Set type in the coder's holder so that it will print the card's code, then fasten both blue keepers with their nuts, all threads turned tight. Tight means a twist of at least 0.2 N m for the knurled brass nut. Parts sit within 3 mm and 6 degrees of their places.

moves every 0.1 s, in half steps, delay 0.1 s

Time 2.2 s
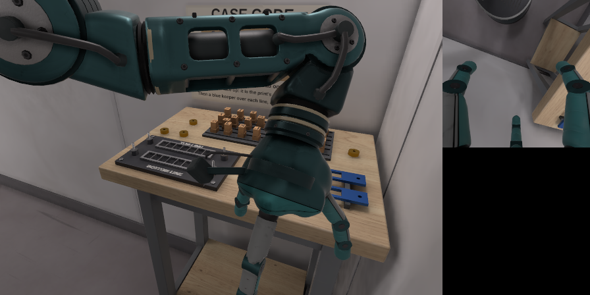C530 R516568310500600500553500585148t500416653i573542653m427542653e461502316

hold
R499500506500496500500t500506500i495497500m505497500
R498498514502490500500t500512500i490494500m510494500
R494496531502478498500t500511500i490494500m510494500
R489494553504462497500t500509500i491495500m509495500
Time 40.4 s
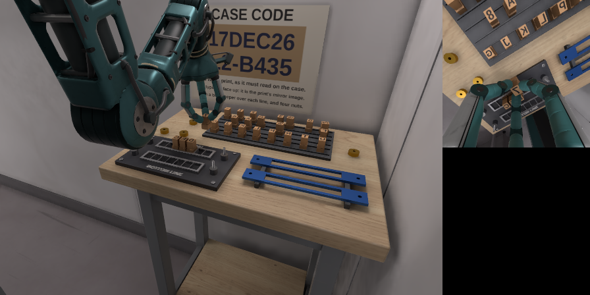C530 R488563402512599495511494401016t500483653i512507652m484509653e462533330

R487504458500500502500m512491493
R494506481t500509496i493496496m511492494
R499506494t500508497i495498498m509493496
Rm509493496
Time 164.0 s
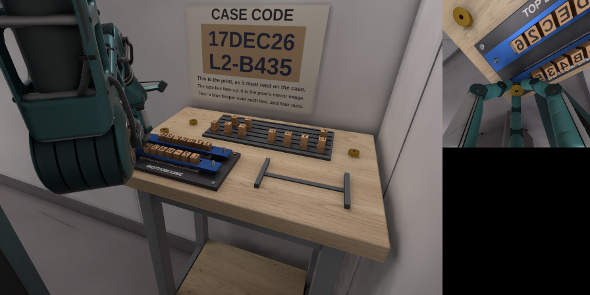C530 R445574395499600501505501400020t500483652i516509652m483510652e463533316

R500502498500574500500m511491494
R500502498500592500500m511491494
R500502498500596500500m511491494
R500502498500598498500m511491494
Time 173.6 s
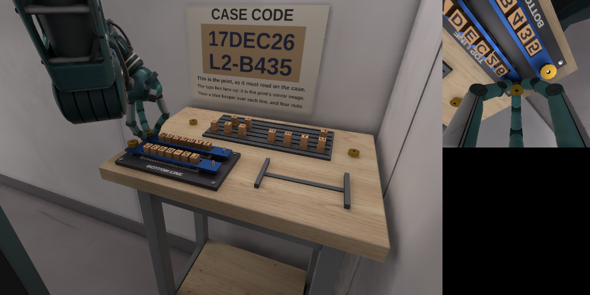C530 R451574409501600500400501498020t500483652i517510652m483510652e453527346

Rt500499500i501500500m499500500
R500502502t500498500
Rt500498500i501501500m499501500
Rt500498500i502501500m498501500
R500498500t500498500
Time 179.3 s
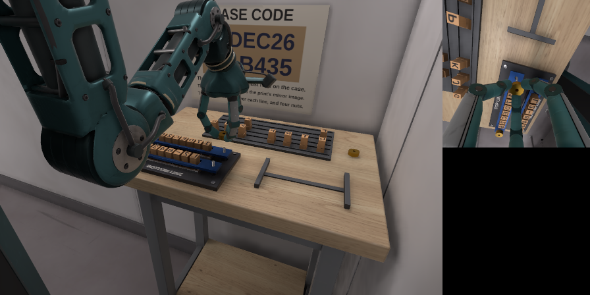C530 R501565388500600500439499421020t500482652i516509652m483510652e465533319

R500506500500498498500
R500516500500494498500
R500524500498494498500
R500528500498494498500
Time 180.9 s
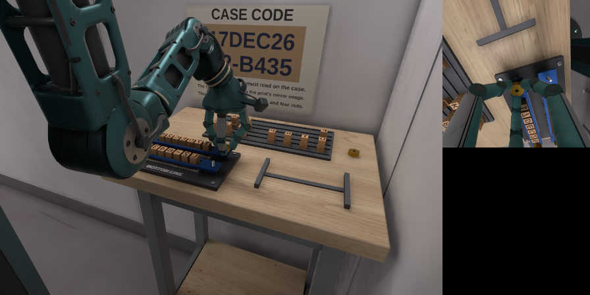C530 R501574388500600499401499484020t500483652i516509652m483510652e466533324

R502500502498596500500
R502500502498590500500
R502500502498558498500
R502500502500524498500
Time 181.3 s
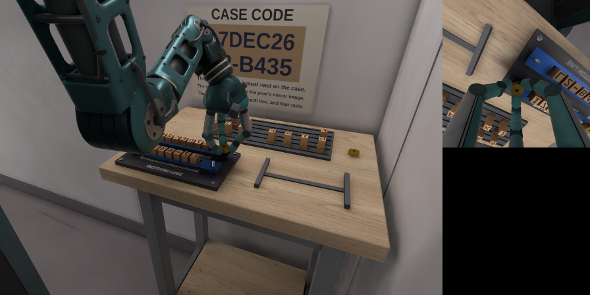C530 R501574387499600498409500541020t500483652i516509652m484509651e468531334

hold
hold
R502500502500500502500t500506498i492495496m507496497
R502500502500502502500t500502499i497498499m502499499
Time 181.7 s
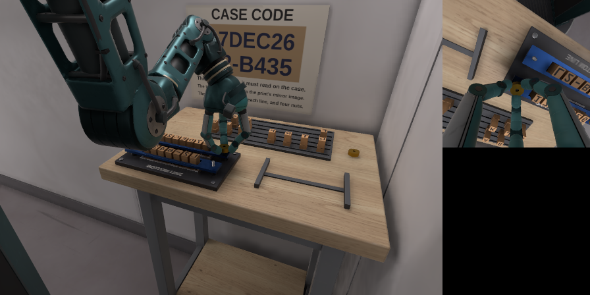C530 R501574387499600498410500543020t500483652i516509652m484510651e468531334

Rt500499500i501500500m499500500
Ri501501500m499501500
Rt500498500i501501500m498501500
Rt500500499i499500500m501500500
R500486500500498498500t500497500i502501500m498501500
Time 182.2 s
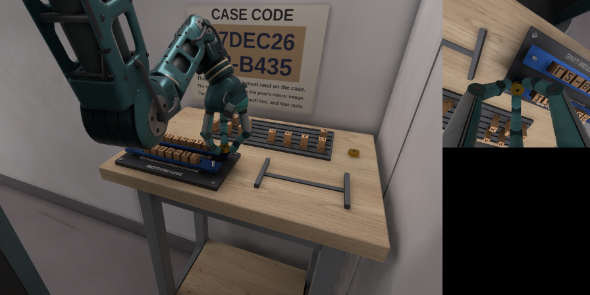C530 R501574388499600498410500544025t500481652i518511653m482511652e469531335

R502472500501498496500t500497500i503501499
R514472502501498494500
R532480502501498492500t500497500
R564488504505498491500m499501500
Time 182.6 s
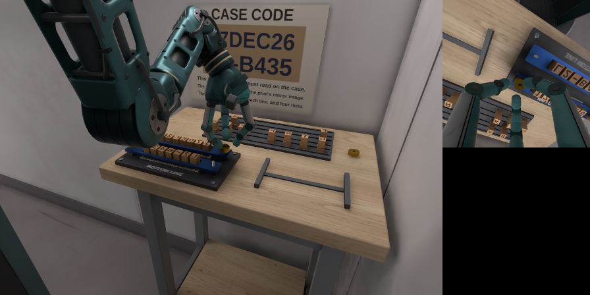C530 R504569388503600499410503543029t500477652i521512652m480511652e469531335

R592494506507498491500m499501501
R606500508507500491500t500499501
R612500509507500489500m499501501
R612500509507500489500
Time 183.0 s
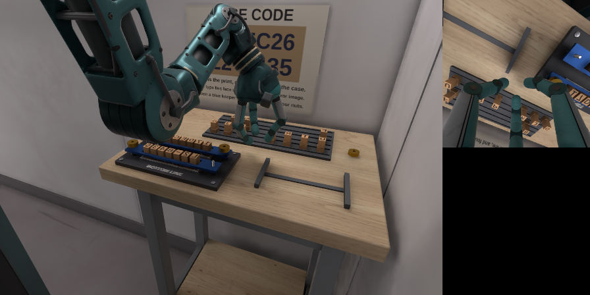C530 R526568390509599504410507542032t500476653i521512652m479512653e475529338

R612500509507500491500
R614502509503498494500
R614502509498498498500
R614500511496498499500
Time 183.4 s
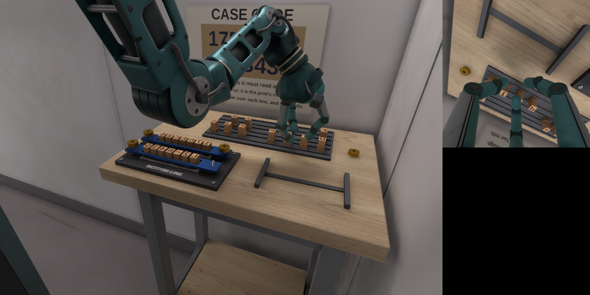C530 R550568392513599506410509542032t500475653i521512652m479512653e487525345

R614500511494498501500
R614500511494498501500
R610500510494500501500
R588500509494500501500
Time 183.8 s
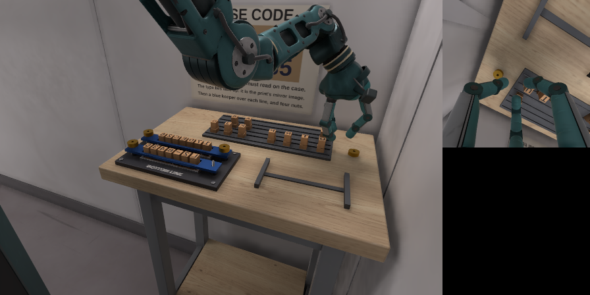C530 R574568394511599502409509540032t500475653i521512652m479512653e504512354

R562500506496498501500
R532500504
hold
hold
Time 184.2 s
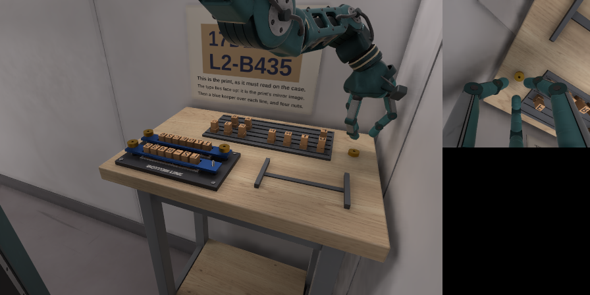C530 R582568395510600500409509539032t500475653i521512652m479512653e512503359

hold
R500502500
R500512500e500510500
R500524500e500526500
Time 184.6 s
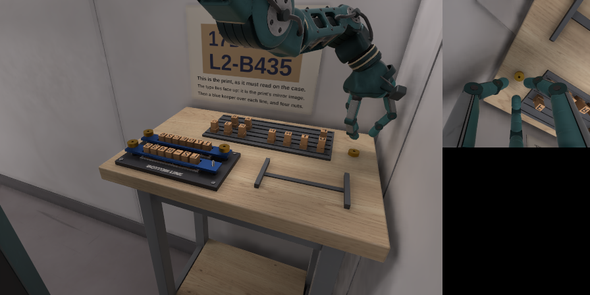C530 R582569395510599500409509540032t500475653i521512652m479512653e512504358

R500536500e500538500
R500534500e500536500
R500522500e500524500
hold
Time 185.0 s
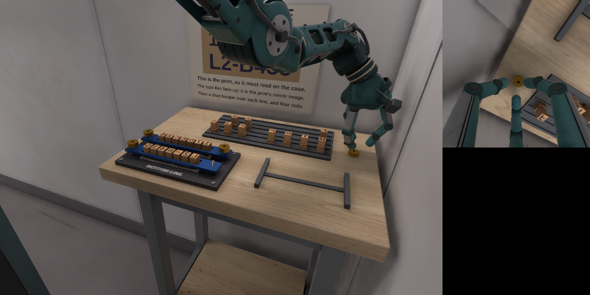C530 R582576395510599500409509539032t500475653i521512652m479512653e511511358

hold
hold
hold
hold
R500506500
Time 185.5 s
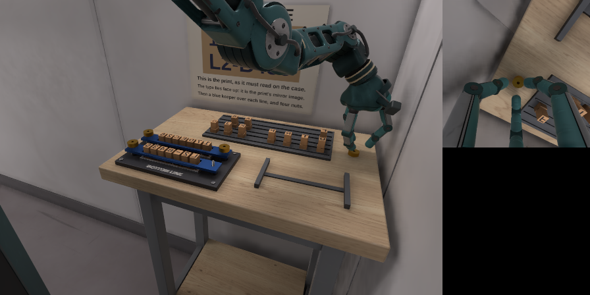C530 R582576395510599500409509540032t500475653i521512652m479512653e511511358

R498514500
R498520500
R498524500
R498522500
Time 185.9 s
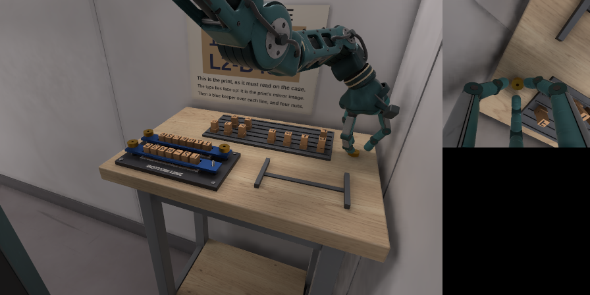C530 R582579395510599500409509540032t500475653i521512652m479512653e512511359

R498516502t500504500i499499501m503498500
R500508502500502498500t500506500i494496501m505497500
Rt500506500i492495501
Rt500506500i495497500m505497500
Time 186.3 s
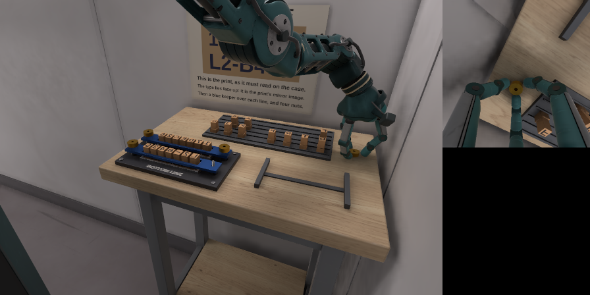C530 R582582395511599500409510540025t500480653i518511653m482510653e512510359

Rt500502499i498499499m502499499
Rt500505497i494497496m506496496
Rt500508496i490494494m510494494
Rt500509496i488493494m512493494
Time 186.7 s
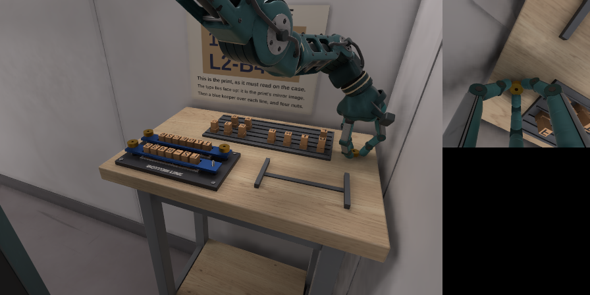C530 R582582395511599500409510540021t500482652i516509653m483510652e512510359

hold
Ri489494495
hold
hold
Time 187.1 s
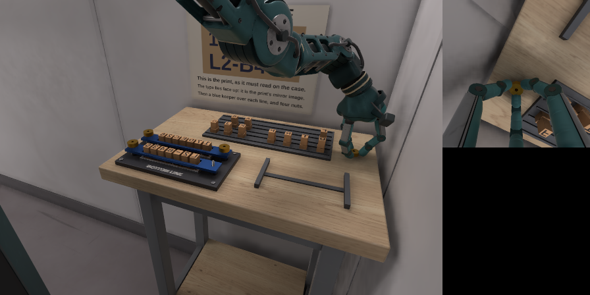C530 R582582395511599500409510540020t500482652i516509652m484509652e512510359

R500484500
R500468500
R500448500
R494438497500498502500
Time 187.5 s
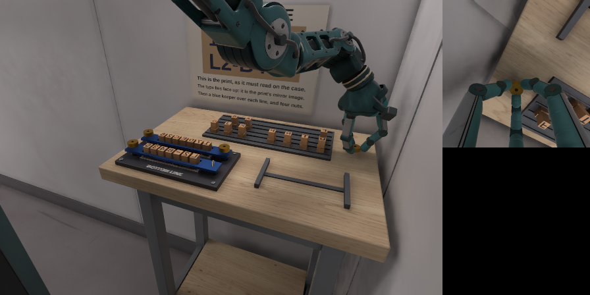C530 R582576395511599500409510540020t500482652i516509652m484509652e511512358

R471444492500488502500
R445460487500476500500
R416480479498466500500
R396492474498456502500
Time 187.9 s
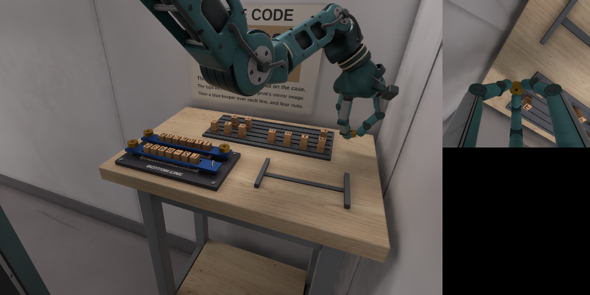C530 R571567393511599501404510526020t500482652i516509652m484509652e501523351

R387498471500452502500
R385498471500450502500
R383500471500448502500
R383500473500448502500
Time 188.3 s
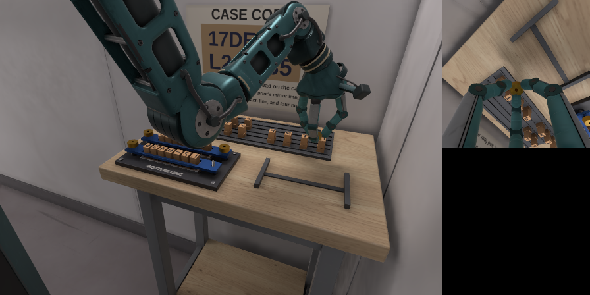C530 R547566386510599505401510490020t500482652i516509652m484509652e483536337

R385498473498450502500
R385498473498450502500
R383500473500448502500
R383500471500448502500
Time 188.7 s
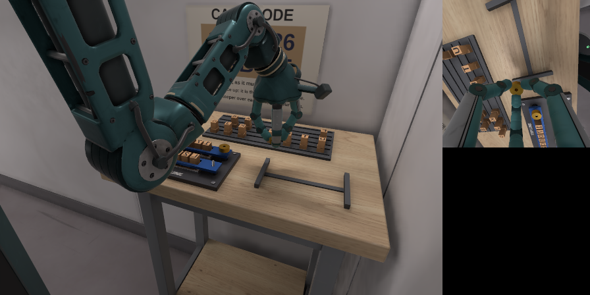C530 R522565380508599507411510455020t500482652i516509652m484509652e468541321

R385498471500450502500
R387498473499450504500
R406500478499458504500
R432500483500470502500
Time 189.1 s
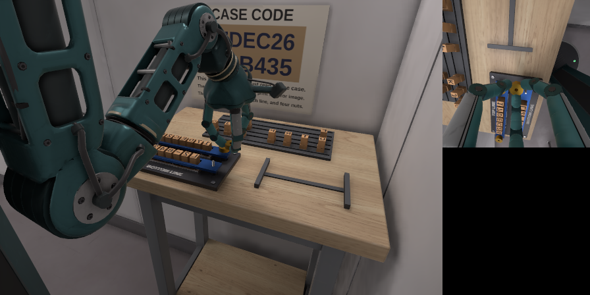C530 R500565374504600509432509427020t500482652i516509652m484509652e458540305

R463502491500484502500
R486502498
hold
R500500502500500502500
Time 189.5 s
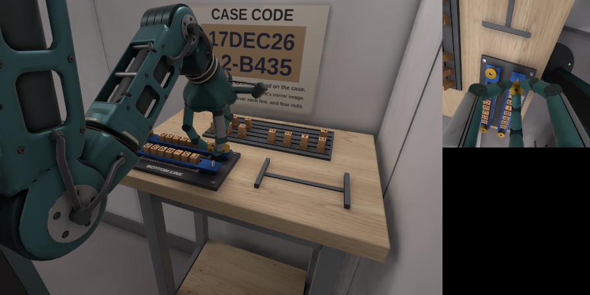C530 R495565373503600509437509422020t500482652i515509652m483510652e457540302

Rt500505498i493497497m508495497
R500500500i493497497m508495496
R500506500498498502500i493497497m509494496
R500514500i493497497
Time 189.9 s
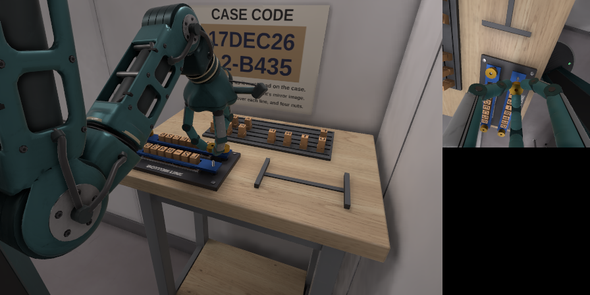C530 R495565373502600508438508422020t500482652i515509652m483510653e457540302

R502524500496496501500i493497497
R500530500496496501500i493498497
R500528500498498502500i493498497
R500522500i493498497
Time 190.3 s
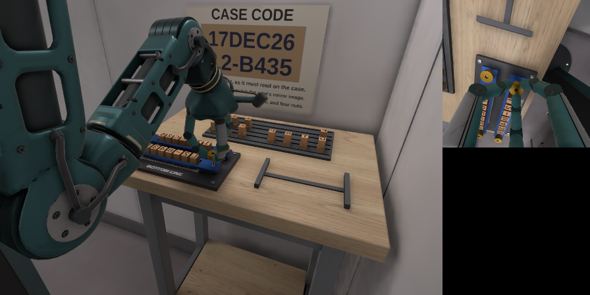C530 R495571373501600506440505420020t500482652i515509652m483510653e456540301

R500516498i493498497
R500512498i493498497
R500506500i493498497m509494495
R500502500498504500500i493498497m509494495
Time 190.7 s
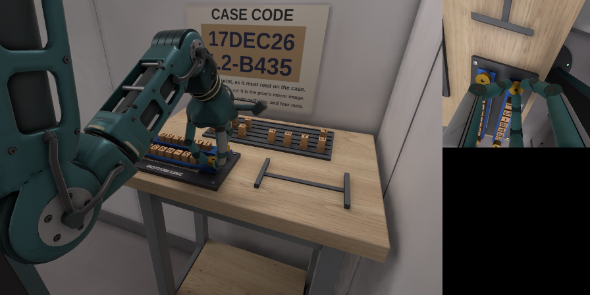C530 R495573373501600506439505421020t500482652i515509652m483510653e456539300

R498502498498538500500i492498497m510494495
R498502498500580500500i493498497m509494496
R498502498500602500500i493498496m509494495
R500500500500608500500t500507497i492497496m510493495
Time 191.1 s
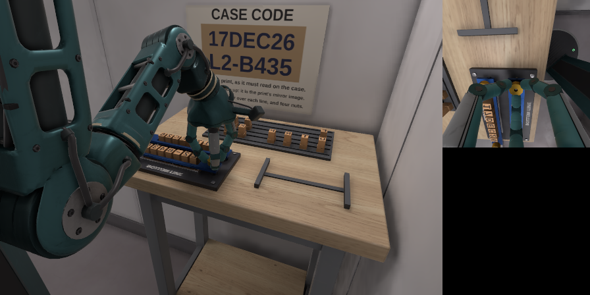C530 R495573373503600505410505457020t500482652i515509652m483510652e460540304

R500500500498608500500t499508497i491497496m512492494
R498500500498602500500i490497496m512492494
R500500500498566500500i490497496m512492494
R500500500498526500500i490497496m512492494
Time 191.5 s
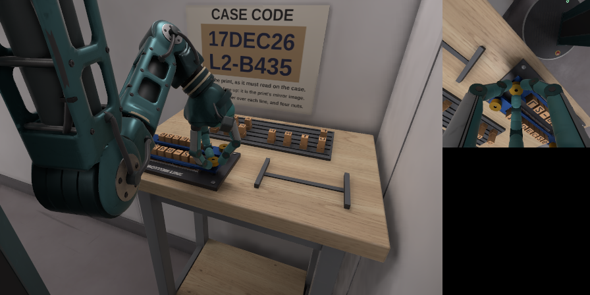C530 R495573373505600501403505523020t500483652i515509652m483510652e463541316

Ri490497496m512492494
R500500500500500500500t499506497i491498497m510493495
Rt499505498i494499498m508494496
Rt500504498i495499498m507495497
Rt500502499i498500499m503498499
R500500500500502500500t500499500i500500499m499500500
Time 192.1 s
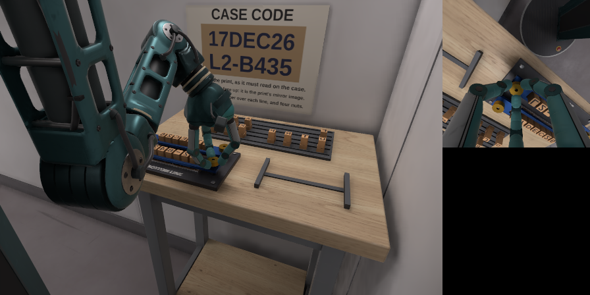C530 R494573373506600501403505525020t500482652i516509652m483510652e463541316

Rt500499500i501500500
Rt500498500i501501500m499501500
Rt500498500i502501500m498501500
Rt500497500i503502500m497502500
hold
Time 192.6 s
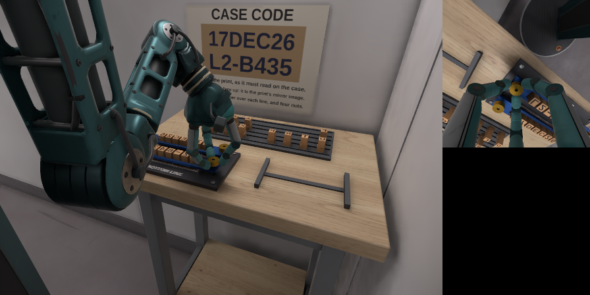C530 R494573373506600501404505526026t500479652i518510652m480511653e463541317

Rt500498500m499500500
Rt500498500
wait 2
R500492500e500492500
R500478500e500478500
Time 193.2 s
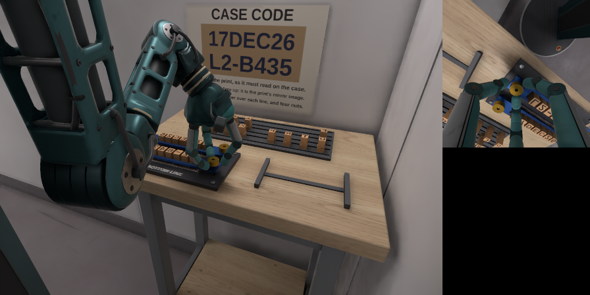C530 R494573373506600501404505526030t500476653i520511652m479512653e463540317

R500462500i501500500e500464500
R500450500e500458502
R500448500e501458504
R500454500e500458502
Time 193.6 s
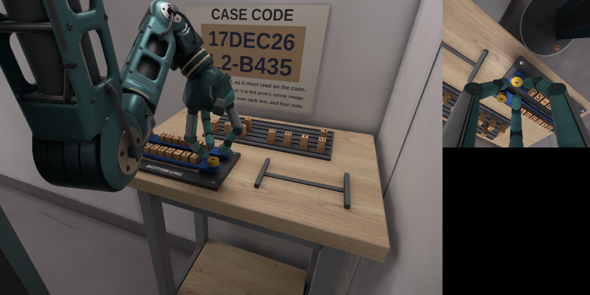C530 R494563373506600501404505526031t500476653i520512652m479512653e463532317

R500458500e500458500
R500460500e500458500
R500462500e500458498
R500472500e499460494
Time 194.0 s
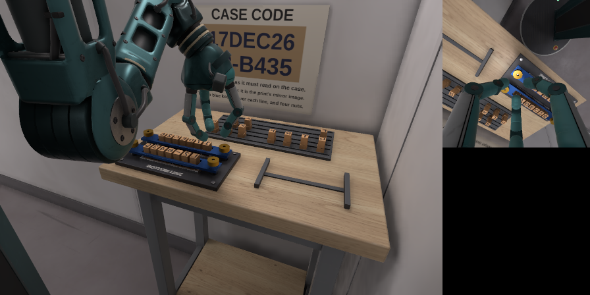C530 R495554373506600501404505526031t500476653i520512652m479512653e463523317

hold
hold
hold
hold
